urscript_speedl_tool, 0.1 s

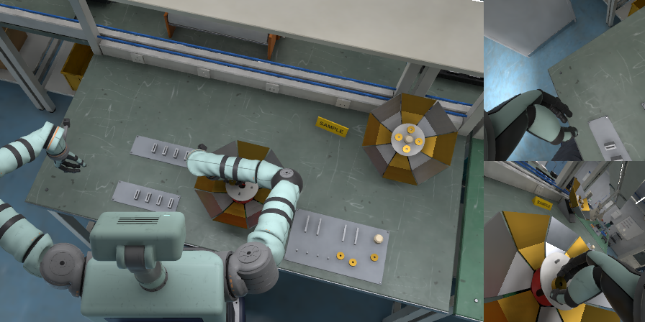R -55 1607 650, 0 100 0, 100 0 -3, 19, tips 13 23 105, 20 55 105, 5 54 105. L -544 1502 662, 60 80 -1, 80 -59 15, 16, tips 13 -25 105, 20 -54 105, 6 -54 106. Base. Camera 1718, -1 91 41, 100 1 0

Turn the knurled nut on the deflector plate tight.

speedl(in_tool([0.000, 0.000, 0.000, 0.01, 0.03, 1.47]), a=5) # right
rq_move(243) # right
set_thumb([0.001, 0.013, -0.007]) # right
set_index([0.000, 0.000, 0.000]) # right
set_middle([0.003, -0.010, -0.010]) # right
speedl(in_tool([0.000, 0.000, 0.000, 0.00, 0.00, 0.00]), a=5) # left
rq_move(202) # left
set_thumb([0.000, 0.000, 0.000]) # left
set_index([0.000, 0.000, 0.000]) # left
set_middle([0.000, 0.000, 0.000]) # left
set_base([0.000, 0.000, 0.00])
